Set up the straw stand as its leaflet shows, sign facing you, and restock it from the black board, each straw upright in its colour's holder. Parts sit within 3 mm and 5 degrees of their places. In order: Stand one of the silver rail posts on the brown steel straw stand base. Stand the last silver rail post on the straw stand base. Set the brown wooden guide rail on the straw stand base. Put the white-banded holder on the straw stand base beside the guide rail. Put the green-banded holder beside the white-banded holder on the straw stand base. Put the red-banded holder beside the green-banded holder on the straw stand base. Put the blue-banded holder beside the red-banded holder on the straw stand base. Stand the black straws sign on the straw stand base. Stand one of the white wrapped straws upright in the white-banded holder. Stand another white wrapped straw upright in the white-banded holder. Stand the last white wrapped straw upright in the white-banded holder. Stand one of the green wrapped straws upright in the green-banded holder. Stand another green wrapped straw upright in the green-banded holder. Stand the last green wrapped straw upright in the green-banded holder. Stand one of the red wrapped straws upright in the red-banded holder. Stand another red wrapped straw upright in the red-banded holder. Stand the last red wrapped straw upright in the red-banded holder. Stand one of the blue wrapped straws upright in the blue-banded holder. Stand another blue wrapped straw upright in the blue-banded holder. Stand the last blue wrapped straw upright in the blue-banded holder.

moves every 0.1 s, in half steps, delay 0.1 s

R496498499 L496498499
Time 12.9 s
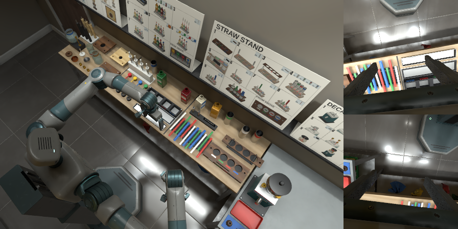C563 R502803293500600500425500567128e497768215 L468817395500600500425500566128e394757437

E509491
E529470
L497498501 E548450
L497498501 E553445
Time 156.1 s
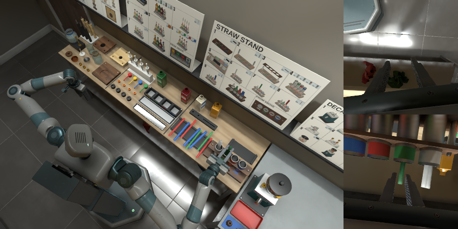C563 R587830358562523575423499564023e508842237 L333855465500600500411500546055e253797436

R475428494489500509500
R473430525475500520500
R479458569458498533500e617376575
R486492600445498542505e640346616
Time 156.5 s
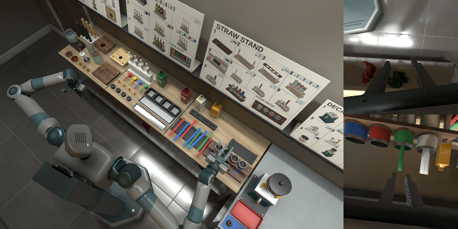C563 R584820358561531573423499564023e511835236 L333855464500600500411500546055e253797436

R488532615436498552500
R481560618429500556500
R467588607426500559500
R454606597423500560500
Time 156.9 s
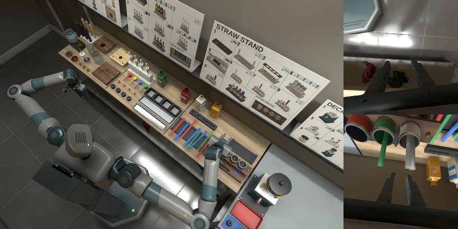C563 R583826376546568557422500563028e532811256 L333855465500600500411500546055e254797436

R445620584423500560500e561364717
R439626576423500562500
R438620567426502557500
R441608557434502553500
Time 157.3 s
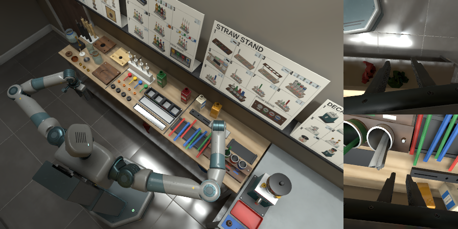C563 R575845390517596522422500563028e544788288 L333855465500600500411500546055e253797436

R450586547447502542500
R460564534461500532500
R475538522475500520500
R484520510
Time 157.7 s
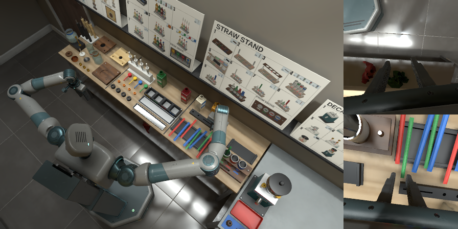C563 R568859397494600493423500564028e545783319 L333856465500600500411500546055e253797436

hold
R498500501499500502500
hold
hold
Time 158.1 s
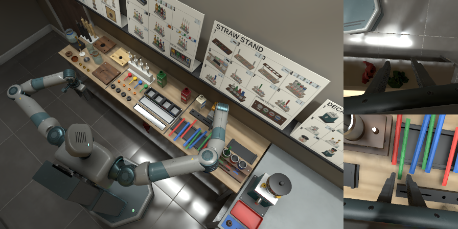C563 R566860398491599489423500564028e545784325 L333855465500600500411500546055e253797436

hold
R499516496500500500492
R499532491
R499546491
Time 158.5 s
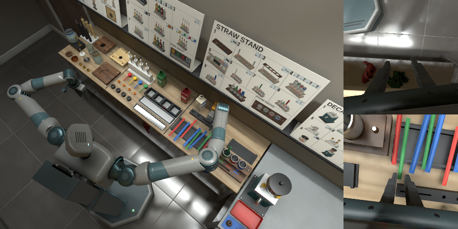C563 R566861399491599489423500564020e545784326 L333855465500600500411500546055e253797436

R498550493
R499544496
R497538495
R499524498
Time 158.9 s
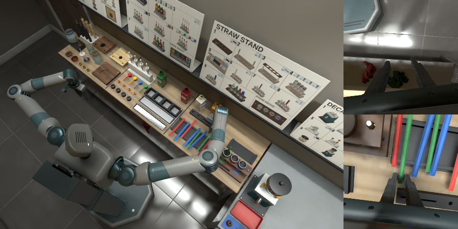C563 R566869398491599489423500564020e545787325 L333855465500600500411500546055e253797436

R499512498501502498480
hold
hold
hold
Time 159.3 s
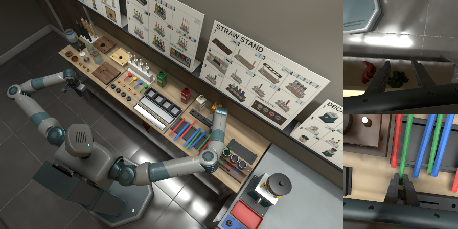C563 R566871397491599489423500564011e545789325 L333855465500600500411500546055e253797436

R498494499
R499468498502500499500e498482493
R499434491508500494500e499468468
R497396476524498482500
R496372457540498470500
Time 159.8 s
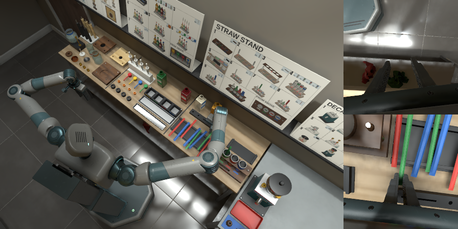C563 R566866397493599491423500564011e545786324 L333856465500600500411500546055e253797436

R495354440558498459500
R494342429571498451500
R494336423578498444500
R494336417580500443500
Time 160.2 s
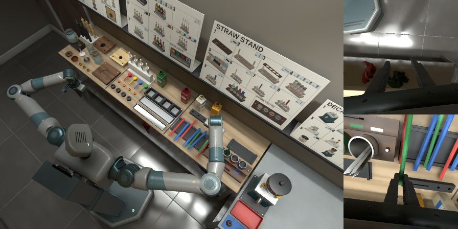C563 R566844388516596522422498563011e545786294 L333855465500600500411500546055e253797436

R501344406576500442500
R511358397573502445500e421654327
R522372381569502444500e403672345
R534384368567504443500e385688363
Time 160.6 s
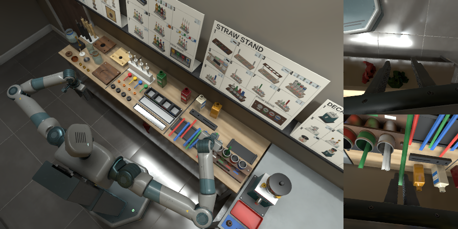C563 R566820374542571557422497562011e536804262 L333855465500600500411500546055e253797436

R548390358569504439500e367698386
R558392357567506437500e362696416
R564414398556506448500e398646456
R567444458536504463500e454580494
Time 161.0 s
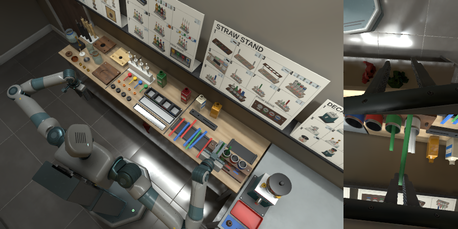C563 R573802353559530575422499563011e517834242 L333855465500600500411500546055e253797436

R560474508518502481500
R551490530e518486510
R532496526e517476505
hold
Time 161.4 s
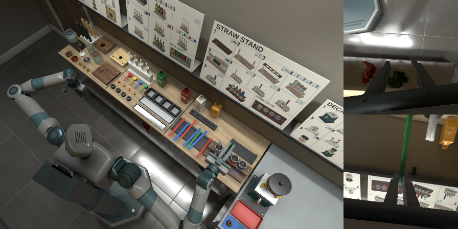C563 R583798353563514576423500564011e512843242 L333856465500600500411500546055e254797436

hold
hold
hold
R500518500
R500538500
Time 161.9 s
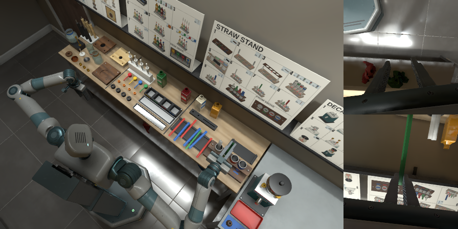C563 R584798354563514576423500564011e513841242 L333855465500600500411500546055e253797436

R501570502499500502500e473510477
R503590505497500503500e469506472
R506608508496500505500e469492463
R506614508494500505500e471496470
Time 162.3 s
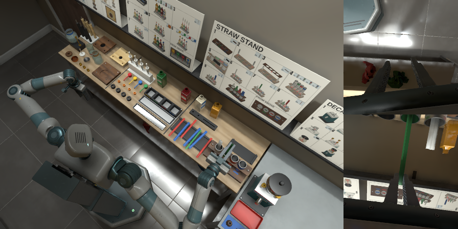C563 R584806355563515576423500564011e510842239 L333855465500600500411500546055e253797436

R505606506
R503592505497500503500
R501570502497500503500
R499552502
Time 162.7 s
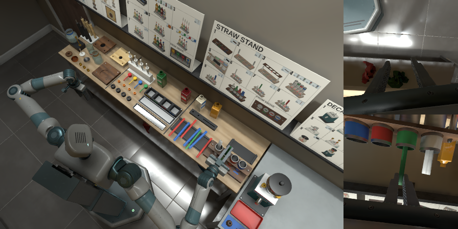C563 R585823356563517576423500564011e506843235 L333855465500600500411500546055e253797436

R498530499
R499516498
hold
hold
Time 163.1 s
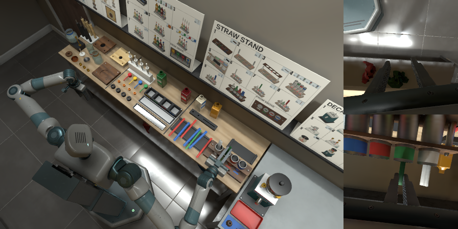C563 R586830356563519576423500564011e504844235 L333855465500600500411500546055e253797436

hold
hold
R498498499500500500512
hold
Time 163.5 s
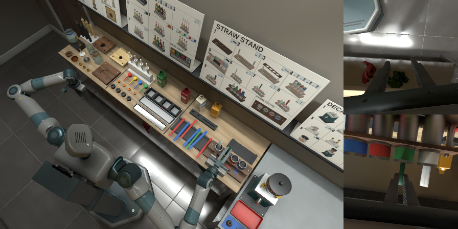C563 R586830356563519576423500564012e504844235 L333855465500600500411500546055e253797436

hold
hold
R492482491e497502497
R482454476e491492487
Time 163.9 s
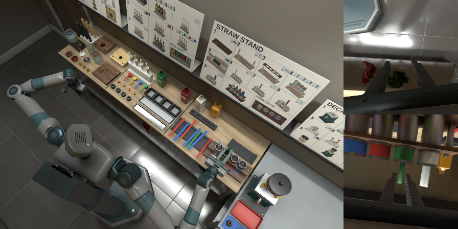C563 R586830356563519576423500564023e504844235 L333855465500600500411500546055e253797436

R458434473494500506500
R428432482480498517500
R395456510463496533500e558402509
R370494542444494548500e602370544
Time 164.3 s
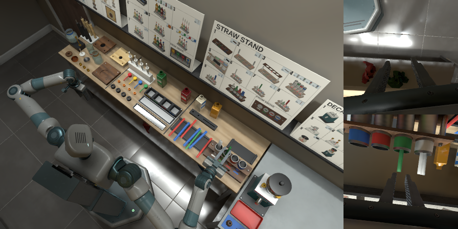C563 R579822353561526575423499564023e504840232 L333855465500600500411500546055e253797436

R363534567430494558505e637348592
R372568584423496562500e655338637
R392590593421500562500
R417604600421502560500
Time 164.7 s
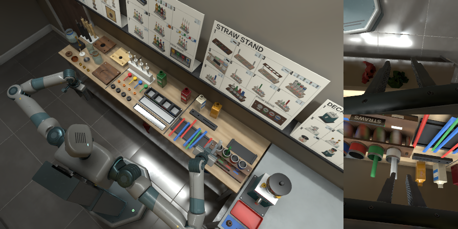C563 R559826364545565560421498562028e522819242 L333856465500600500411500546055e254797436

R434610605424502558500
R446614609424502558500
R452612609426502557500
R458604602432502552500e541428744
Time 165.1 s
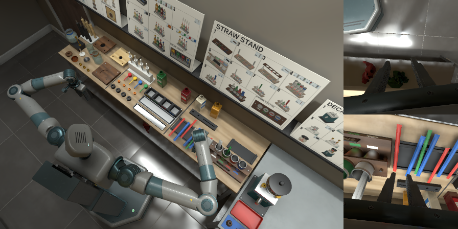C563 R550844380520595526423498563028e541797274 L333855465500600500411500546055e254797436

R464590591442502545500
R472566571456502535500
R480546550470502524500
R487524528483500514500
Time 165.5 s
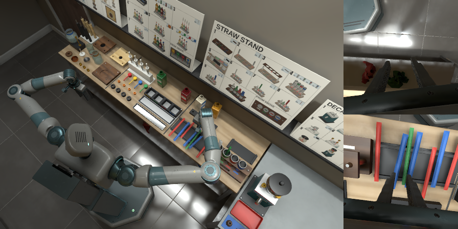C563 R544858394495600495424500565028e546788310 L333856465500600500411500546055e253797436

R494512513492500506500
hold
hold
hold
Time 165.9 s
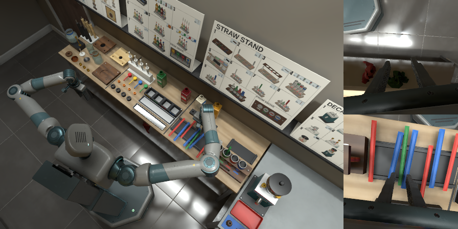C563 R543860397491599489424500565028e546788319 L333855465500600500411500546055e253797436

R501498498
hold
hold
R501496496
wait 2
R501498498
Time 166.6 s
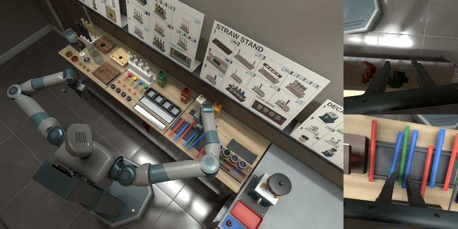C563 R544860397491599489424500565028e546788319 L333855465500600500411500546055e253797436

hold
hold
R515506513500498500472
R531514528500496500500
R548522542
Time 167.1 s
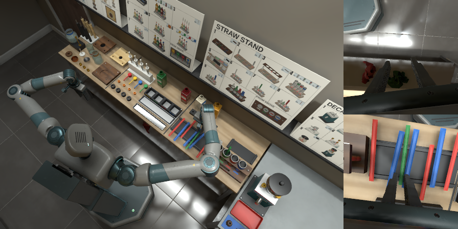C563 R545860398491599489423500564002e546788319 L333855465500600500411500546055e253797436

R553528545
R541532536
R527538523
R512538510
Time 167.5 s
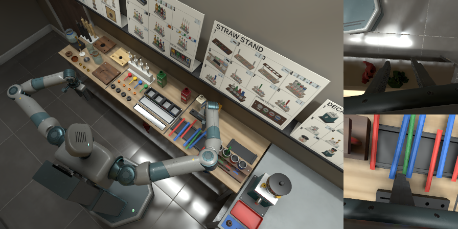C563 R552865404491599489423500563000e545790327 L333856465500600500411500546055e253797436

R504538501
R497528497
R492516498
R487506502
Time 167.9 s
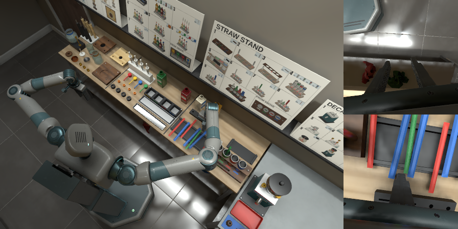C563 R553871405491599489423500563000e545792329 L333855465500600500411500546055e253797436

R483502507
R479500513
R479498514
R478498516e495494524
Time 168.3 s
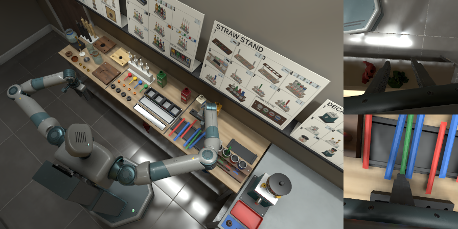C563 R550872406491599489423500563000e545793329 L333855465500600500411500546055e253797436

R479498514e495492524
R484496512
R492492506
R499480502
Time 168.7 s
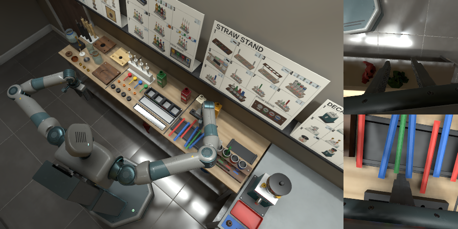C563 R548871409491599489423500563000e544792332 L333856465500600500411500546055e253797436

R504464495
R500450481
R492442464500500500528
R483450447
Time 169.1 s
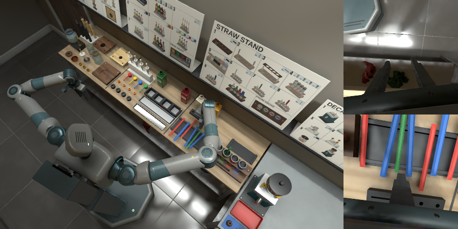C563 R548866408491599489423500563000e544790331 L333856465500600500411500546055e253797436

R479462439
R477478445
R478488456
R483494472
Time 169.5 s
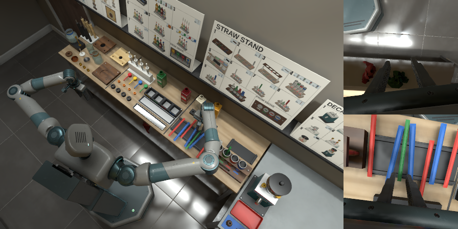C563 R545861399492599490423500563028e546788322 L333855465500600500411500546055e253797436

hold
R496498493
hold
hold
hold
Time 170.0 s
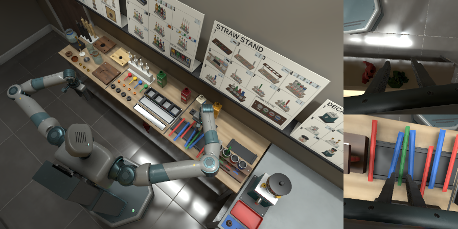C563 R543860397491599489423500563028e546788319 L333855465500600500411500546055e253797436

hold
hold
R498498499
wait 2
R497520497502498501487
R497540497
R497550497
R497546497e501510504
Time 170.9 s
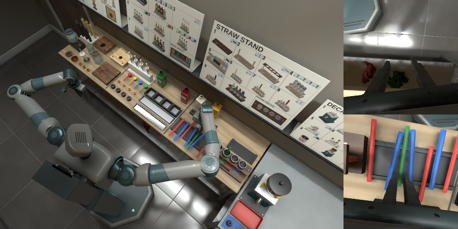C563 R543863397491599489422500563015e546789319 L333855465500600500411500546055e253797436

R497538497500500500500e500506506
R499532498e500508506
R499522498
R501512498500500500485
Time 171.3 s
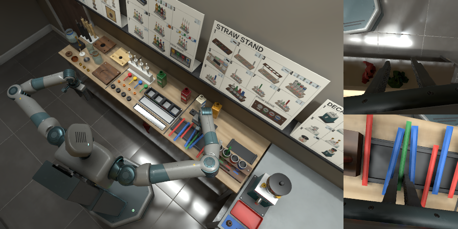C563 R542869397491599489422500563015e546791319 L333855465500600500411500546055e253797436

hold
hold
hold
R499494498
R499468496502500499500
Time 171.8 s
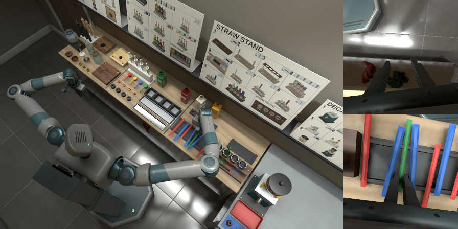C563 R543871397491599489422500563011e546792319 L333855465500600500411500546055e253797436

R503438489508500494500
R516404467522500482500
R531384440541500469500
R543372415558500455500
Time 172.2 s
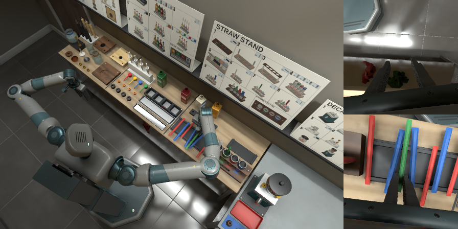C563 R543864395494600493422500563011e546790315 L333856465500600500411500546055e253797436

R549366400568500448500
R553364393574500443500
R556362392574500441500
R558366390574500441500e405620285
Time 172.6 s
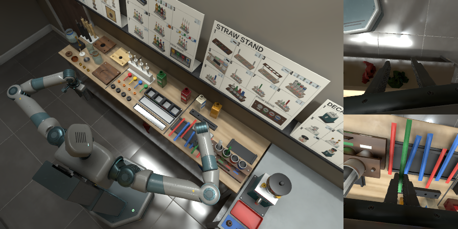C563 R551844381520594526422499562011e543795280 L333855464500600500411500546055e253797436

R563368390572502441500
R570372387574502441500
R581374385575502439500e354660349
R594374384576504437500e350666381
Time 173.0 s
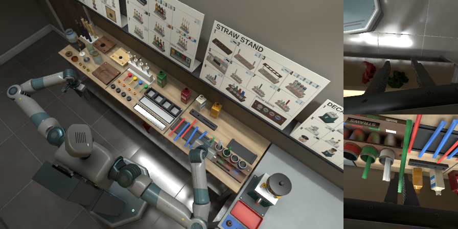C563 R560823365546567559422499562011e527814248 L333855465500600500411500546055e253797436

R599380394573504439500e367652422
R594412439556504452500e421606470
R583450490537504469500e479554506
R563480526517502484500e518514522
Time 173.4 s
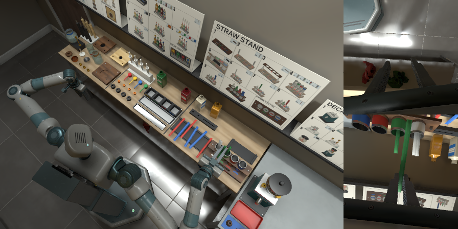C563 R574805349561524576422499563011e507836233 L333855465500600500411500546055e253797436

R546494535e531496528
R526496525e524490518
R513496512
hold
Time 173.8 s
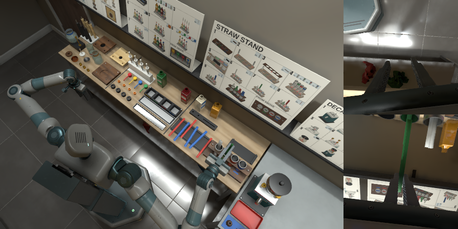C563 R583803353563514577423500563011e509838236 L333856465500600500411500546055e254797436

hold
hold
hold
R499518498
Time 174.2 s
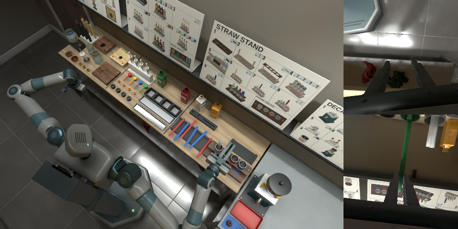C563 R584803354563514577423500564011e510837237 L333855465500600500411500546055e253797436

R497538497
R497570497e472528489
R498592499498500501500e468524482
R498608499e465520479
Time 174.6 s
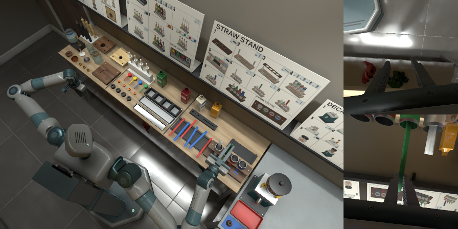C563 R584810354563514576423500564011e508839236 L333855465500600500411500546055e253797436

R498614499497500503500e465522483
R498604499497500503500
R498588499
R498568499
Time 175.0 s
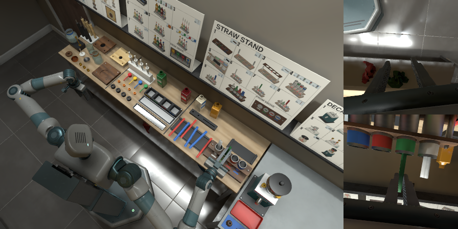C563 R584827354563516576423500564011e503843233 L333855465500600500411500546055e253797436

R498552499
R499532498
hold
hold
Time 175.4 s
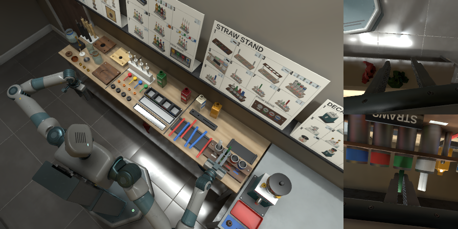C563 R584835354563516576423500564011e500846232 L333855465500600500411500546055e253797436

R498500499
hold
R498498499
R499498498500500500513
hold
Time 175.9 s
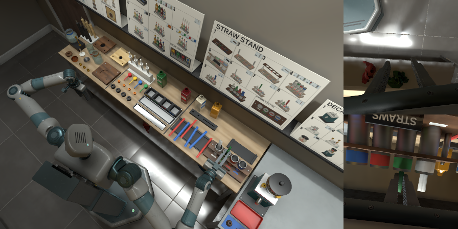C563 R584835354563516576423500564011e500847232 L333855465500600500411500546055e253797436

hold
hold
R497492497
R491468489
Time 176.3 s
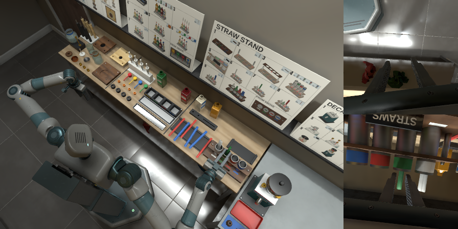C563 R584835354563517576423500564024e500847232 L333855465500600500411500546055e253797436

R481436480e500474485
R469408478497500503500e509458484
R457398491492500506500
R442418539476498516500
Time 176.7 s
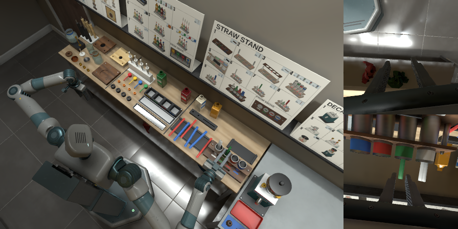C563 R581826351563518576423500564024e500843230 L333855465500600500411500546055e253797436

R430448587463498526500e624382565
R422480625452498534500e658356607
R422504639447498538504e664340640
R423532637443500541500e652336666
